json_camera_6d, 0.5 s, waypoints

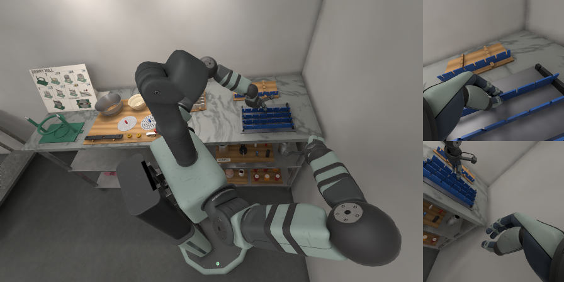R 383 37 751, 21 44 87, 45 -84 32, 14, tips 13 26 105, 20 53 106, 5 52 106, -9 34 55. L 311 -187 1103, 62 51 60, 8 72 -69, 0, tips 12 -32 105, 21 -43 106, 5 -46 105, -8 -34 53. Base. Camera 862, -13 -58 -81
{"right": {"position": [0.383, 0.037, 0.751], "rotation": [-0.870, -0.322, 0.373, 0.445, -0.838, 0.316], "gripper": 0.014, "thumb": [0.013, 0.026, 0.105], "index": [0.020, 0.053, 0.106], "middle": [0.005, 0.052, 0.106], "ring": [-0.009, 0.034, 0.055]}, "left": {"position": [0.311, -0.187, 1.103], "rotation": [0.779, -0.480, -0.404, 0.080, 0.715, -0.694], "gripper": 0.000, "thumb": [0.012, -0.032, 0.105], "index": [0.021, -0.043, 0.106], "middle": [0.005, -0.046, 0.105], "ring": [-0.008, -0.034, 0.053]}, "base": [0.000, 0.000, 0.000]}

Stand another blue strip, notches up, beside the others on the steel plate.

{"right": {"position": [0.383, 0.037, 0.751], "rotation": [-0.870, -0.321, 0.373, 0.445, -0.838, 0.316], "gripper": 0.014, "thumb": [0.012, 0.026, 0.105], "index": [0.020, 0.053, 0.106], "middle": [0.005, 0.052, 0.105], "ring": [-0.009, 0.034, 0.055]}, "left": {"position": [0.311, -0.184, 1.108], "rotation": [0.754, -0.497, -0.430, 0.072, 0.712, -0.698], "gripper": 0.000, "thumb": [0.013, -0.036, 0.104], "index": [0.020, -0.042, 0.106], "middle": [0.005, -0.045, 0.104], "ring": [-0.008, -0.034, 0.053]}, "base": [0.000, 0.000, 0.000]}
